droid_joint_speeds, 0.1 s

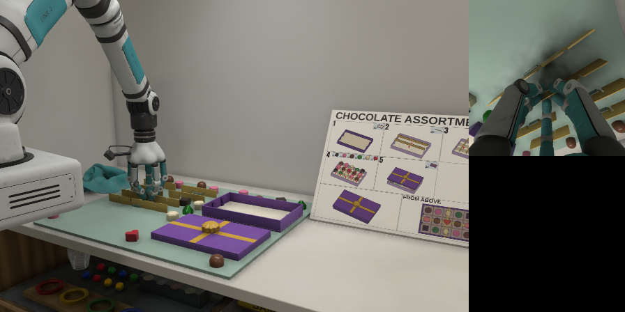R joints -26 45 96 0 39 17, 563 252 37, 0 0 -100, 99 16 0, 20, tips 0 -17 147, 17 -5 147, 11 15 147, -11 15 147, -17 -6 147. Torso joints 734. Base. Camera -185 -714 401, 74 64 -21, 65 -76 -1

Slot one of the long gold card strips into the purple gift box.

[0.00, 0.00, 0.00, 0.00, 0.00, 0.00, 0.94, 0.000, 0.028, 0.001, -0.016, 0.007, 0.002, -0.008, -0.012, 0.001, 0.008, -0.012, 0.001, 0.016, 0.007, 0.002, 0.000, 0.000, 0.000, 0.00]
